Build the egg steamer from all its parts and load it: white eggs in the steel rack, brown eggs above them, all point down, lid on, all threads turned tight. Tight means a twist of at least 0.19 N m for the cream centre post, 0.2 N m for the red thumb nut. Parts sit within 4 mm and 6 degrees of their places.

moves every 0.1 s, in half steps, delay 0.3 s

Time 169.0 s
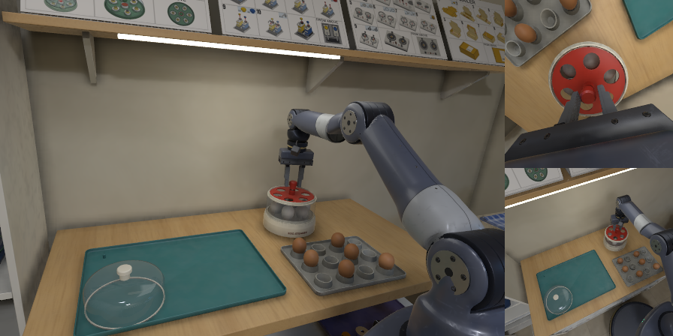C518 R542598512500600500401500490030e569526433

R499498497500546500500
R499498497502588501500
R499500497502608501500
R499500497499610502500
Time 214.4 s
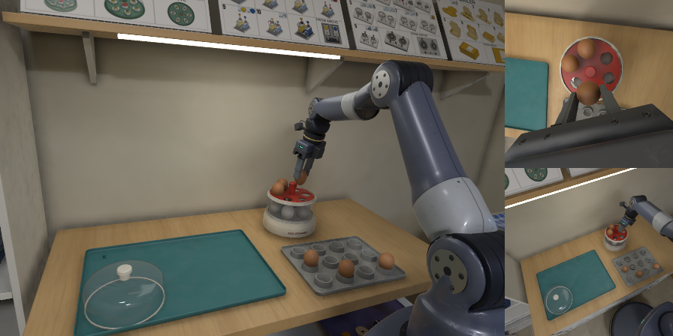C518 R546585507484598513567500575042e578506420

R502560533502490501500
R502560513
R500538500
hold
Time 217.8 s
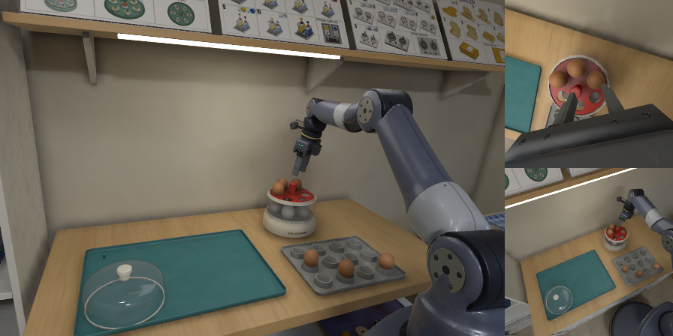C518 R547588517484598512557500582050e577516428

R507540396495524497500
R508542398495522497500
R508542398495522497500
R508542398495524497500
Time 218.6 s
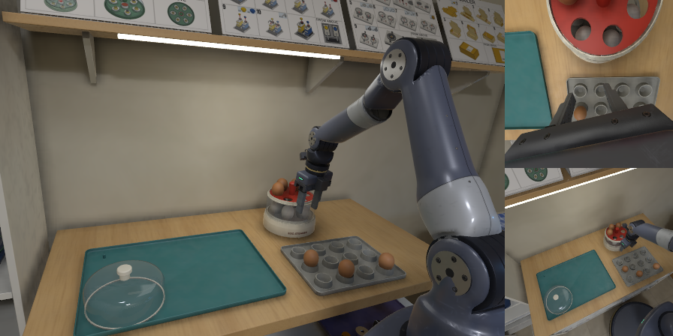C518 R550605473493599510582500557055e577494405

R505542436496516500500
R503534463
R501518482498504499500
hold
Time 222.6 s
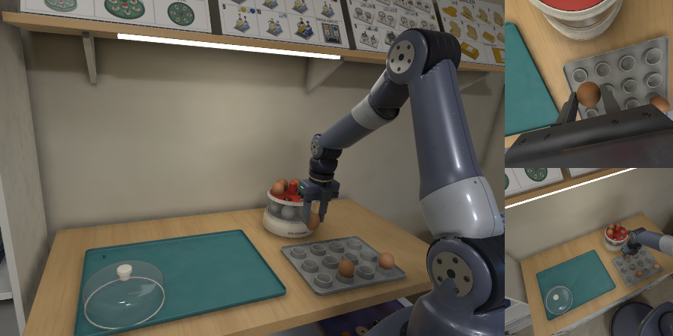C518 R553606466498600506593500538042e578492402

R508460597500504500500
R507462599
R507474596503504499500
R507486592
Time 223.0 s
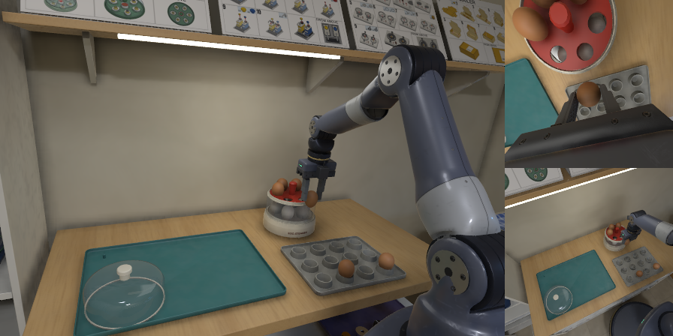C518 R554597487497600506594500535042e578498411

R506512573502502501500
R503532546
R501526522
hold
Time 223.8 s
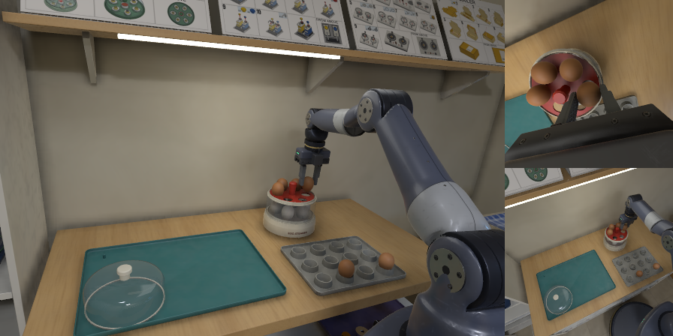C518 R555597515498600507595500533042e577519430

R499506497
R498512496
R499520497
R501520498
R501518498
R501510498
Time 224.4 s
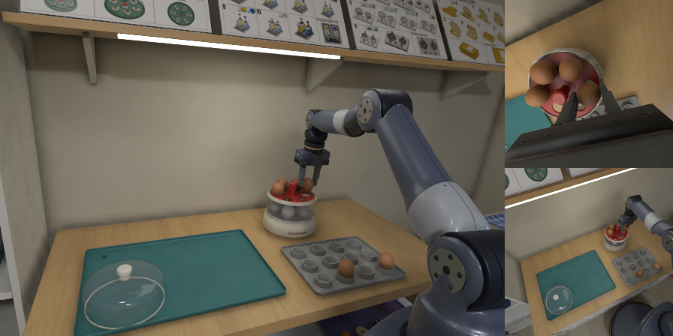C518 R555598514498600507595500533042e577519430

R501504498
hold
hold
R503500499500500500510
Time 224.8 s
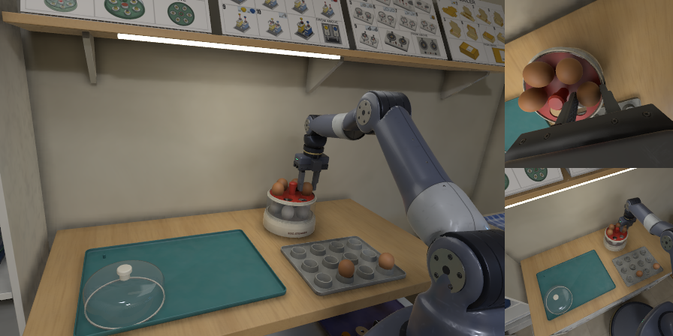C518 R555602514497600507595500533042e577520431

R503500499500500500506
hold
hold
R500494496
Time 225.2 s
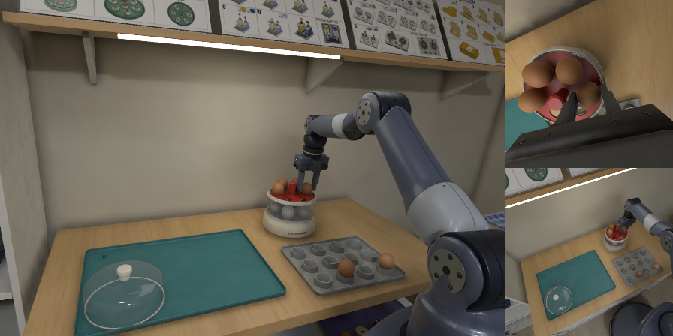C518 R555602514497600506595500533048e577520431

R505470480500502500500
R511450458500502500507
R519466428498502499500
R523500405497504498500
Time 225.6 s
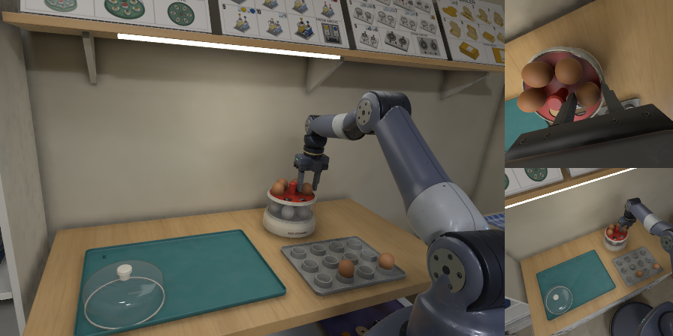C518 R555602514498600506595500532048e577520431

R525522397
R525528397498504499500
R527532398496504500500
R527532398496504500500
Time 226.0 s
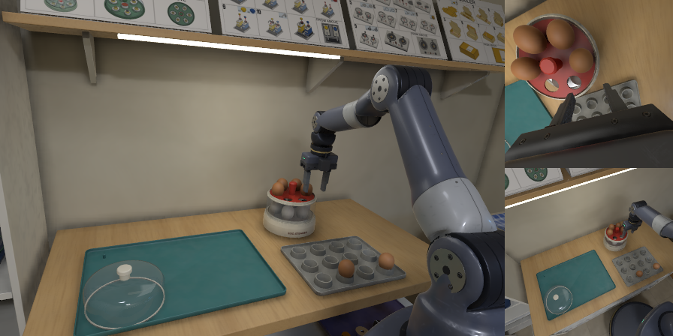C518 R559597497498600505595500530055e579506420

R526530399497504498500
R525530397497504498500
R526532395496504500500
R527534398
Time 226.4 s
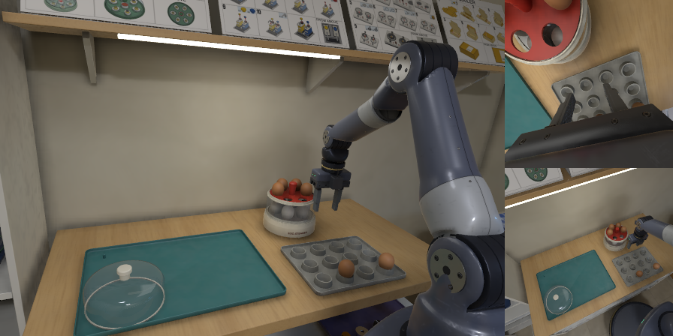C518 R565604475499600504596500527055e582495408

R527534398497504501500
R524534403497504498500
R520536421
R513536445498502499500
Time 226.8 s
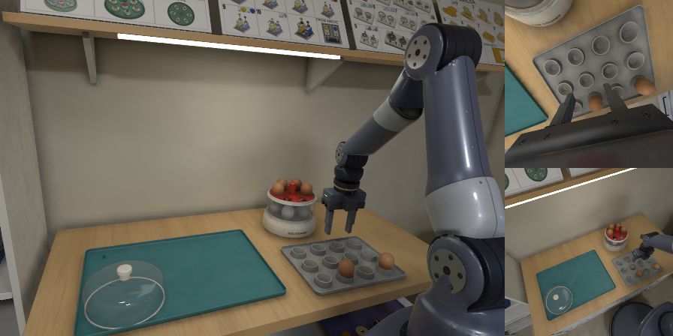C518 R570612453499600502597500525055e584489399

R507522472
hold
R501500498
hold
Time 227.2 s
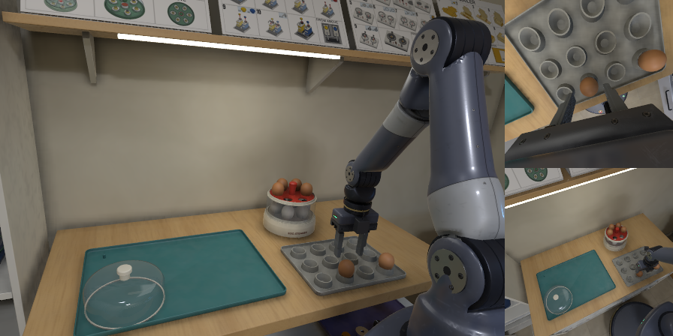C518 R574619438500600500597500523055e585487395

R500502500
R500520500
R500538500
R500544500
R500538500
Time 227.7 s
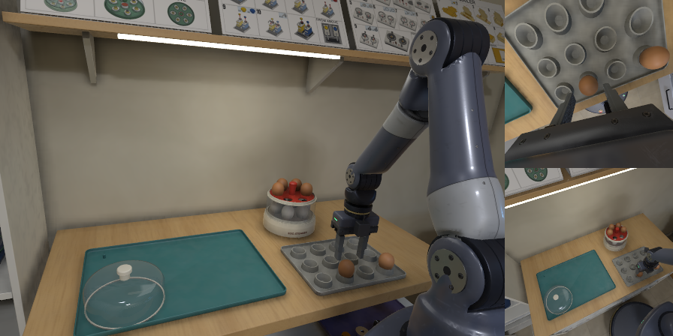C518 R574620437500600500597500523055e585488395

R500524500
hold
hold
R501498498499500502482
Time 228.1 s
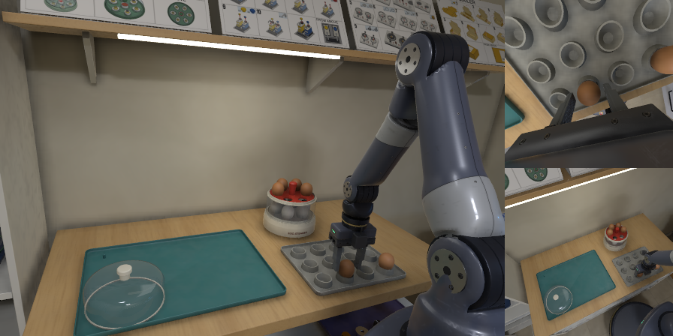C518 R574629437500600500597500523055e583492403

hold
R502498501500500500500
hold
hold
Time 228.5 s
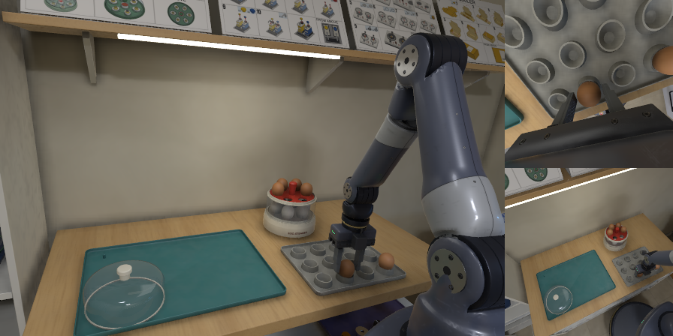C518 R574629437500600500597500523046e583493404

R500500500500500500494
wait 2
R500464500
R499430506
R489422531500502500500
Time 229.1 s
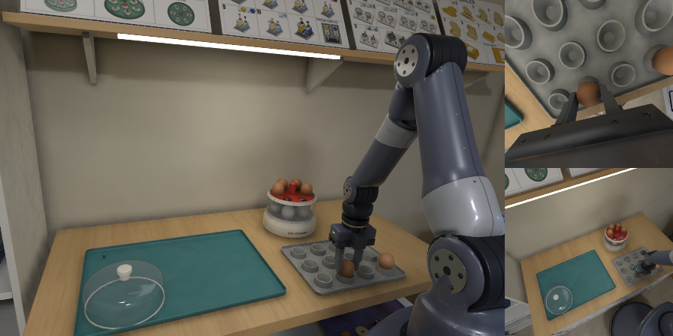C518 R574629437500600500597500523042e583493404

R477430563
R471446582500502500500
R467456592500504500500
R466460594
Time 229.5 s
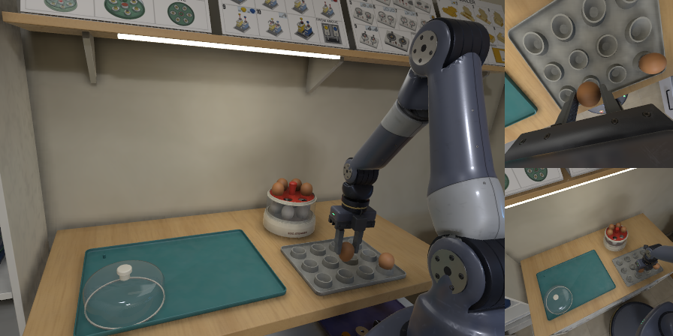C518 R572616442500600500598500522042e585488396

R467460592500502500500
R466458594502504501500
R465458596502504501500
R466460594502504501500
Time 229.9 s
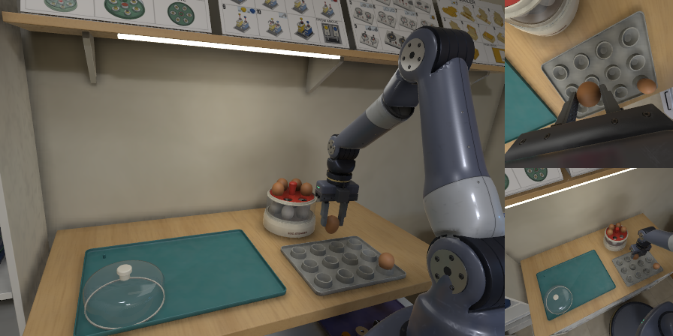C518 R565606462500600499598500520042e583490400

R466460594
R466460594500502500500
R468468590500504500500
R477498568
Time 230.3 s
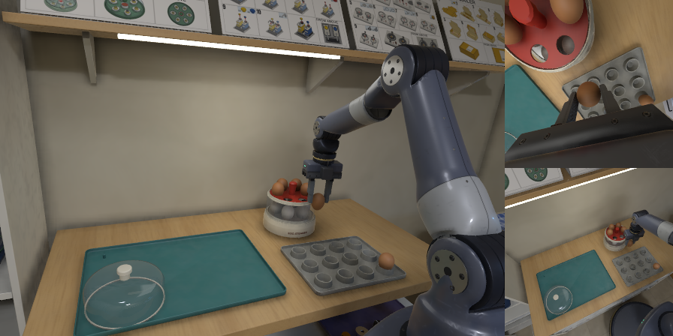C518 R557597483500600500599500517042e579497410

R486524540
R494520518
R500506504
hold
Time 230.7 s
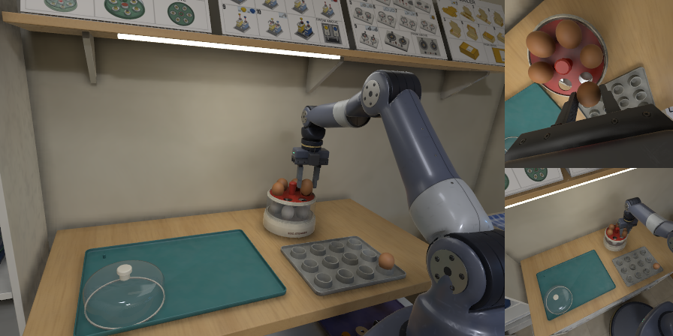C518 R551595500500600499599500515042e575509422

hold
R499504502
R499512502
R500518500
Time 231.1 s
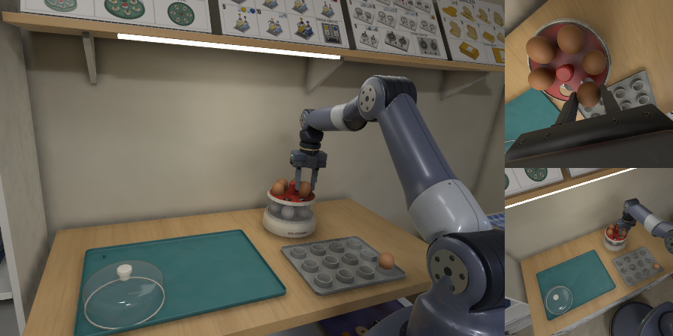C518 R551597502500600500599500515042e575512424

R501522498
R501518498
R501512498
hold
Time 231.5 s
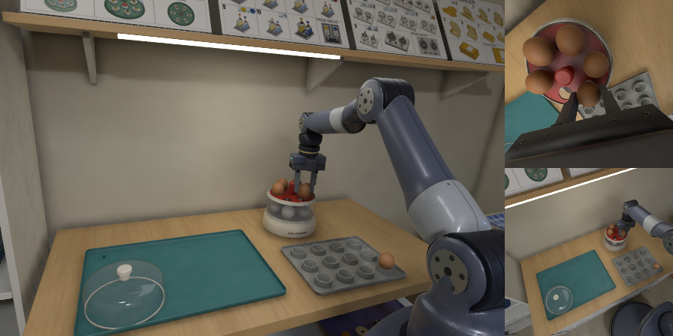C518 R550600502500600500599500515042e574513425

hold
hold
R503500499502500501510
R503500499502500501507
hold
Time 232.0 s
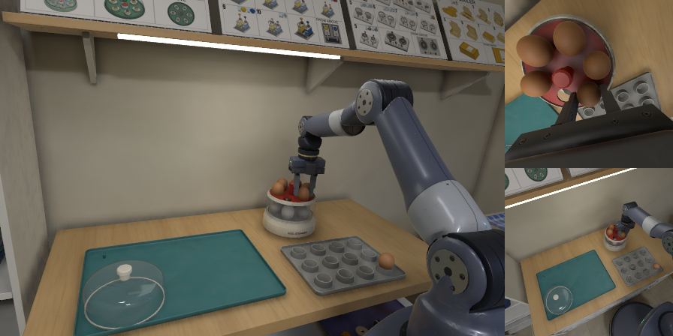C518 R550602502500600499599500515042e574514426

hold
R502480497
R507450492
R523440476
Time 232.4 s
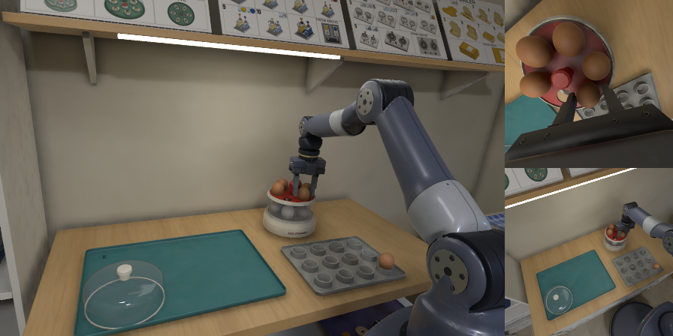C518 R550602502500600500599500515049e574514426

R549454455500498500500
R566482439498498499506
R572508431500498500500
R575522430500498500500
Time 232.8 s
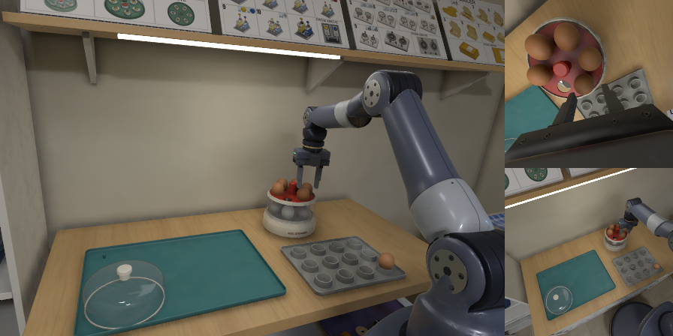C518 R554593499500600500599500516049e576509422

R574524432500496500500
R575526430
R576528429498498499500
R574526432499498497500
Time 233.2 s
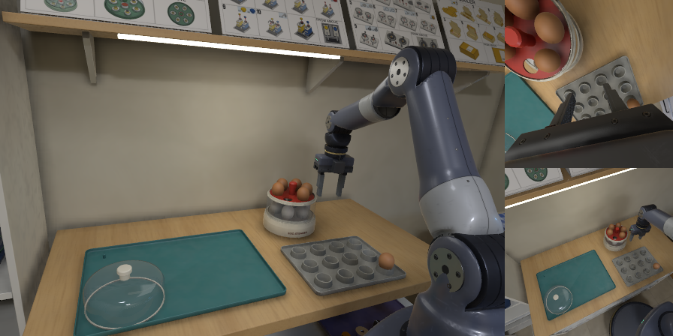C518 R569595484499600500598500518055e584497411

R574526432501496498500
R574526432500496500500
R575528430
R570534434498498499500
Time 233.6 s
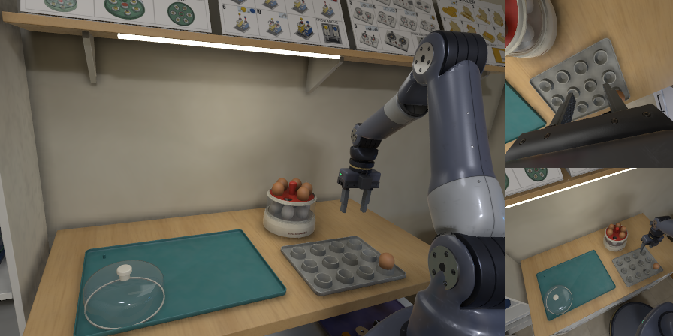C518 R586601469500600500598500520055e591491403

R561546443
R547556455500498500500
R529560473
R513546489
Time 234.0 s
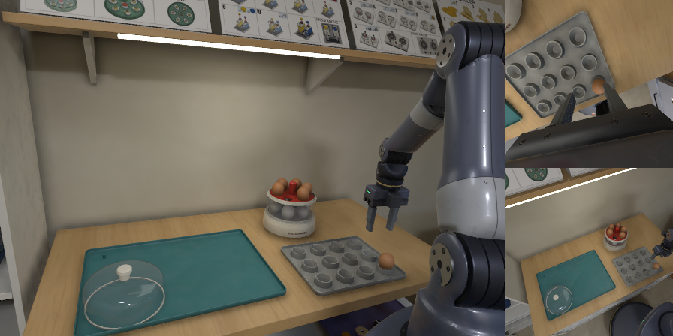C518 R601608455500600500598500522055e597488397

R505524496499500497500
hold
hold
hold
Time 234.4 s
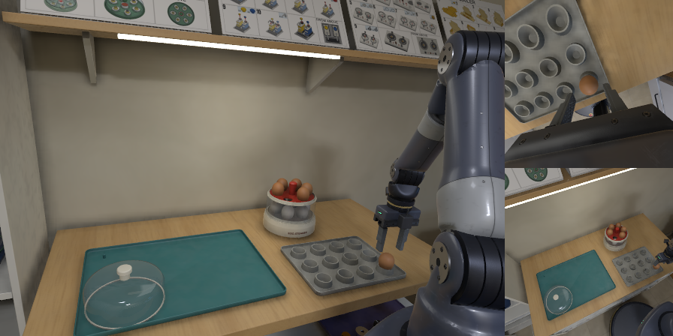C518 R607619450499600500597501522055e601490402

R500520500
R498540499
R498546499
R500540500
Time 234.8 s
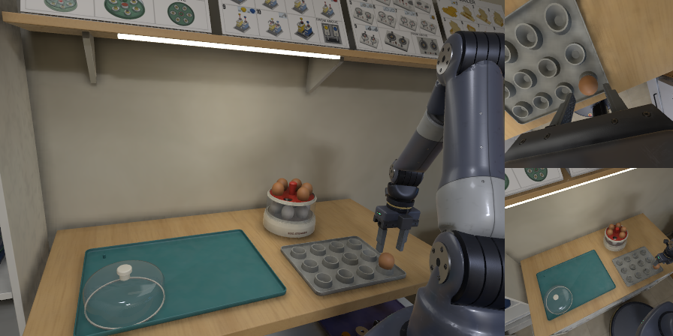C518 R607620450500600500597500522055e601491402

R500522500
R500506500
hold
R501500498500500500482
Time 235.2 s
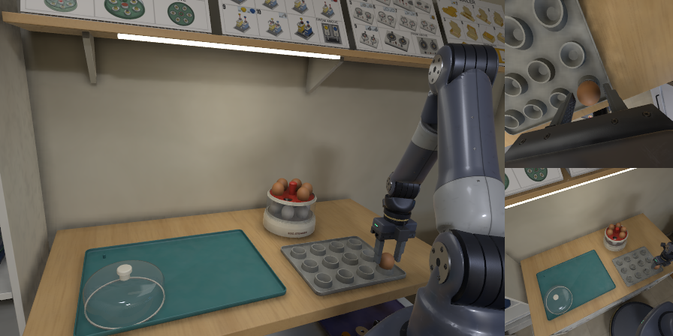C518 R606629450500600500597500522055e602495409

hold
hold
hold
hold
hold
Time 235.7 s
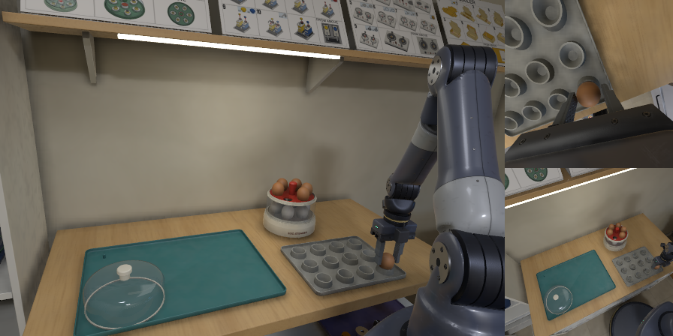C518 R607629450500600500597500522044e602496410

R494464503500496500494
R483430509500492500500
R463420525500486500500
R443428539500478500500
R430440549500472500500
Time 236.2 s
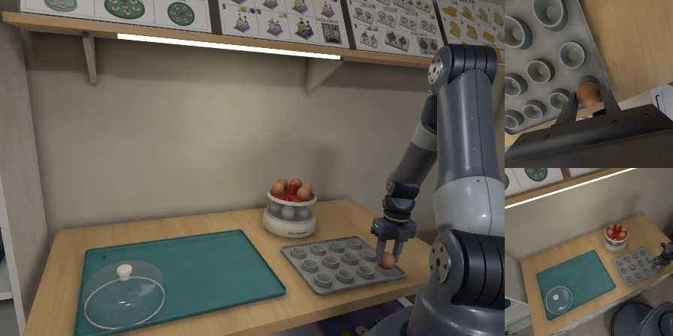C518 R606627450500600500597500524042e601494408

R424452555499470502500
R420458558499468502500
R418460559502466501500
R419458557502466501500
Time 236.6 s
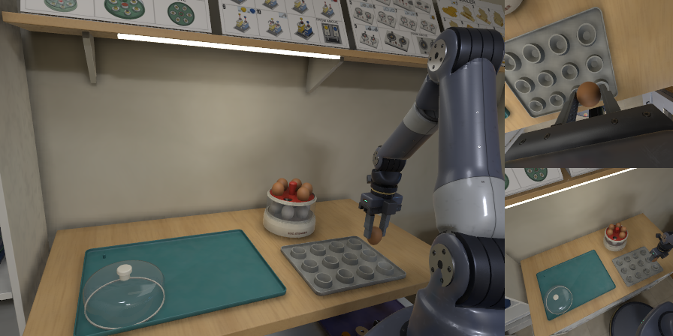C518 R595611458501600500592499538042e595490401

R419458557500468500500
R419458557500468500500
R421460556501468503500
R421460556501468503500
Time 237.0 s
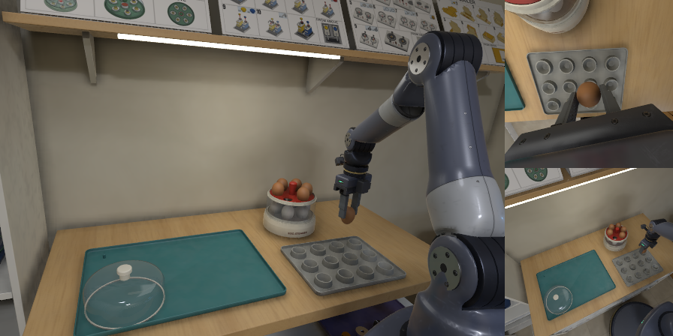C518 R577602471500600500580500560042e588492404

R419458557500468500500
R419460557500468500500
R421466556502468501500
R429492551502470501500
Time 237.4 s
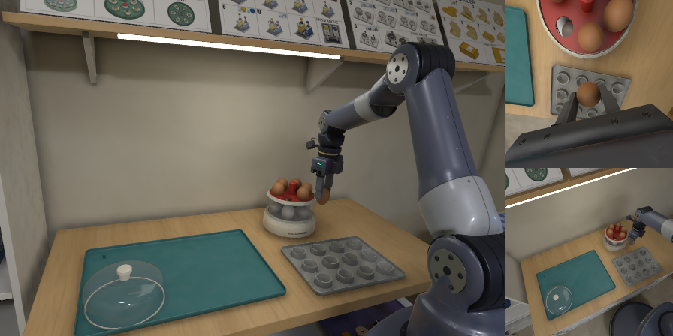C518 R559593484500600500563500578042e580497410

R440520544502474501500
R463542527500484500500
R487548511
R498532499
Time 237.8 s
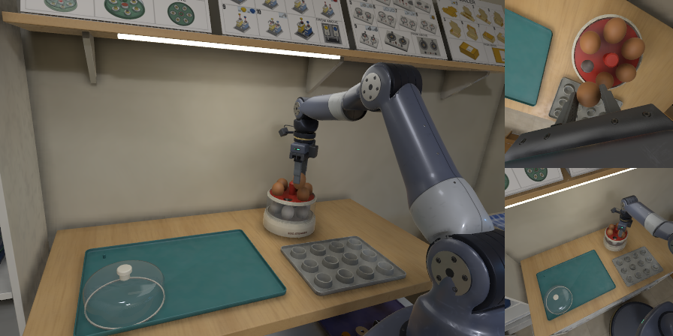C518 R542588496500600500543500590042e572507419

R502512497
R501498498502500501500
hold
hold
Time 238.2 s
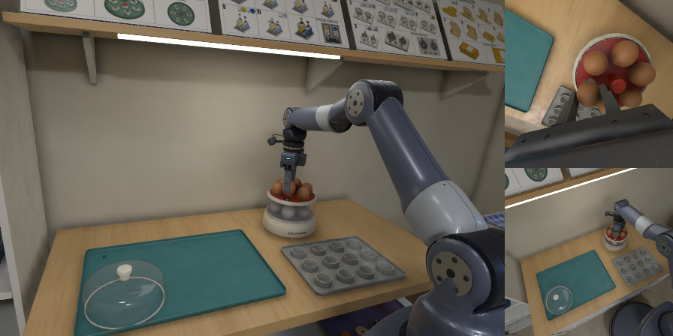C518 R537597500500600499536500593042e568514424

R502504501
R503512502
R503518502
R503520499
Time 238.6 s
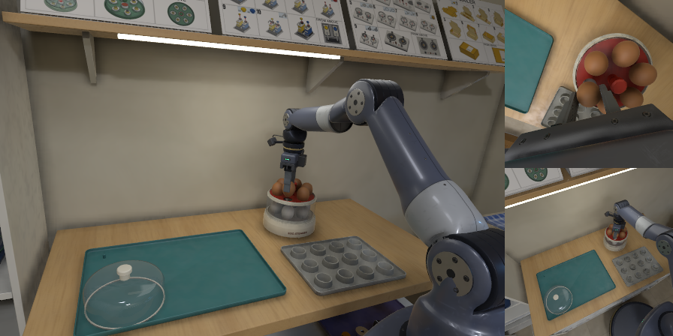C518 R537597500500600500536500593042e568514424

R501518498
R501510498
R501504498
hold
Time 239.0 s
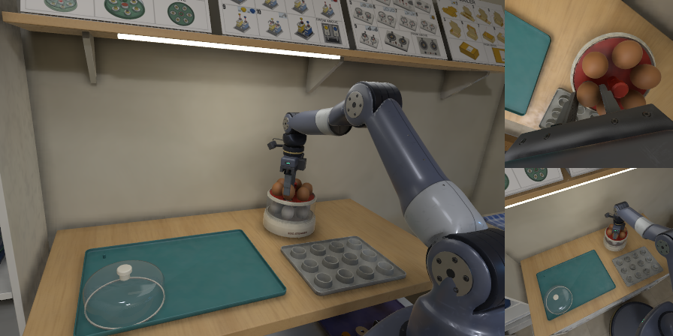C518 R537600500500600500536500593042e568516425

hold
R500500500500500500510
R500500500500500500507
hold
